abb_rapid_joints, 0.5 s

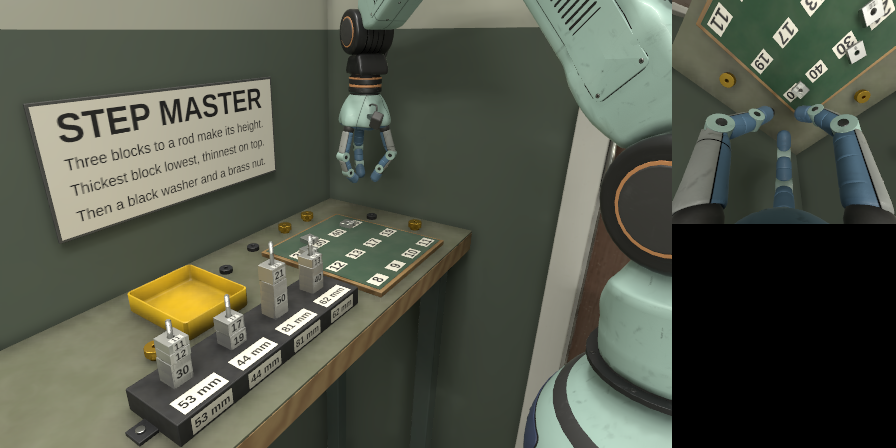R joints 28 28 88 5 58 -46, 470 -251 103, 0 1 -100, 97 26 0, 29, tips 0 -23 146, 20 11 147, -19 11 147. Torso joints 271. Base. Camera 12 482 354, 54 -75 -38, -82 -58 -1
MoveAbsJ [28.2,28.1,87.6,5.2,57.7,-45.7], vmax, fine, tool0;
g_MoveTo 28.7;
Set_thumb [0.0,-22.7,146.5];
Set_index [19.5,11.3,146.6];
Set_middle [-18.9,10.8,146.8];
Set_torso [271.3];
Set_base [0.0,0.0,0.0];

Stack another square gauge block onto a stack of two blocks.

MoveAbsJ [31.9,38.3,81.2,5.5,53.8,-49.8], vmax, fine, tool0;
g_MoveTo 29.2;
Set_thumb [0.0,-22.7,146.8];
Set_index [19.8,11.5,146.7];
Set_middle [-19.2,11.1,146.9];
Set_base [-0.1,0.2,0.0];
